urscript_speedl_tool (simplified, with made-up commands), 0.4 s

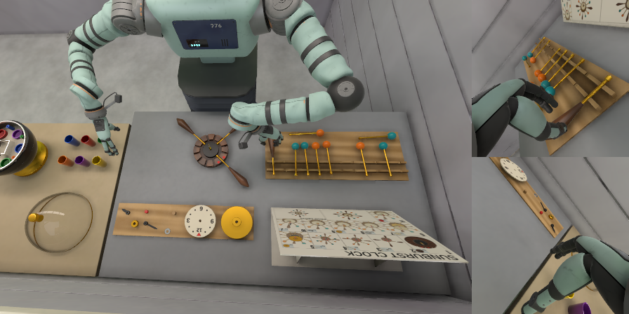R -495 778 371, 0 100 0, 7 0 -100, 81, tips 13 -10 103, 18 89 104, 3 90 105. L 77 804 359, -1 100 0, -100 -1 -1, 26, tips 13 -20 105, 20 -59 105, 6 -59 106. Base. Camera 1619, -6 93 36, 100 6 0

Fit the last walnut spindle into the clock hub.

right: speedl(in_tool([0.000, 0.000, 0.000, 0.00, 0.00, 0.00]), a=5)
right: rq_move(0)
right: set_thumb([0.000, 0.000, 0.000])
right: set_index([0.000, 0.000, 0.000])
right: set_middle([0.000, 0.000, 0.000])
left: speedl(in_tool([0.010, -0.033, 0.005, 0.01, -0.01, 0.07]), a=5)
left: rq_move(171)
left: set_thumb([0.000, 0.000, 0.000])
left: set_index([0.000, 0.000, 0.000])
left: set_middle([0.000, 0.000, 0.000])
set_base([0.000, 0.000, 0.000])
